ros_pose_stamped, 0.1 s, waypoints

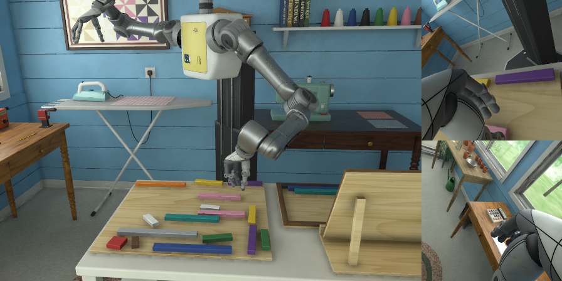R 496 -329 548, 0 0 -100, 100 0 0, 104, tips 9 -10 133, 25 112 135, 7 113 135, -11 113 131. L 248 511 61, 0 8 -100, 3 100 8, 29, tips 15 -28 134, 25 -73 136, 7 -73 135, -11 -44 72. Base. Camera 948 1423 604, -51 -80 -31, -84 54 -2
right_pose: {position: {x: 0.4956, y: -0.3294, z: 0.5476}, orientation: {x: 0.708, y: 0.707, z: -0.001, w: 0.002}}
right_gripper: {position: 0.1037}
right_thumb: {thumb_x: 0.0088, thumb_y: -0.0100, thumb_z: 0.1331}
right_index: {index_x: 0.0249, index_y: 0.1123, index_z: 0.1349}
right_middle: {middle_x: 0.0065, middle_y: 0.1127, middle_z: 0.1353}
right_ring: {ring_x: -0.0114, ring_y: 0.1131, ring_z: 0.1313}
left_pose: {position: {x: 0.2479, y: 0.5108, z: 0.0606}, orientation: {x: 0.014, y: 0.999, z: 0.038, w: 0.001}}
left_gripper: {position: 0.0287}
left_thumb: {thumb_x: 0.0149, thumb_y: -0.0284, thumb_z: 0.1338}
left_index: {index_x: 0.0255, index_y: -0.0733, index_z: 0.1356}
left_middle: {middle_x: 0.0071, middle_y: -0.0733, middle_z: 0.1349}
left_ring: {ring_x: -0.0111, ring_y: -0.0435, ring_z: 0.0716}
base: {forward: 0.0000, left: 0.0000, turn_left: 0.000}

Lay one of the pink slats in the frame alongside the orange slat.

right_pose: {position: {x: 0.4956, y: -0.3295, z: 0.5476}, orientation: {x: 0.708, y: 0.707, z: 0.000, w: 0.002}}
left_pose: {position: {x: 0.2736, y: 0.4956, z: 0.0584}, orientation: {x: 0.135, y: 0.991, z: 0.021, w: 0.002}}
left_gripper: {position: 0.0290}
left_thumb: {thumb_x: 0.0145, thumb_y: -0.0281, thumb_z: 0.1348}
left_index: {index_x: 0.0262, index_y: -0.0733, index_z: 0.1355}
left_middle: {middle_x: 0.0070, middle_y: -0.0734, middle_z: 0.1357}
left_ring: {ring_x: -0.0111, ring_y: -0.0435, ring_z: 0.0708}
base: {forward: 0.0000, left: -0.0002, turn_left: 0.000}
